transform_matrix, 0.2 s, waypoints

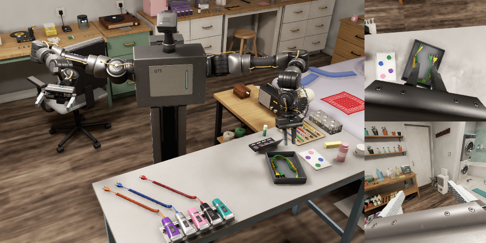R 459 -500 438, 98 -17 -7, -16 -98 12, 110. L 470 507 178, 32 7 -94, 3 -100 -6, 28. Camera 1745 -154 1159, -83 11 -54, 13 99 0
right matrix: 0.089 -0.162 0.983 0.459 0.111 -0.979 -0.171 -0.500 0.990 0.125 -0.070 0.438; gripper: 0.110
left matrix: 0.946 0.033 0.322 0.470 0.012 -0.998 0.067 0.507 0.323 -0.059 -0.944 0.178; gripper: 0.028

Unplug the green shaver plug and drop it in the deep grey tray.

right matrix: 0.090 -0.164 0.982 0.460 0.112 -0.979 -0.173 -0.499 0.990 0.125 -0.070 0.438
left matrix: 0.949 0.033 0.314 0.465 0.013 -0.998 0.066 0.504 0.316 -0.058 -0.947 0.182
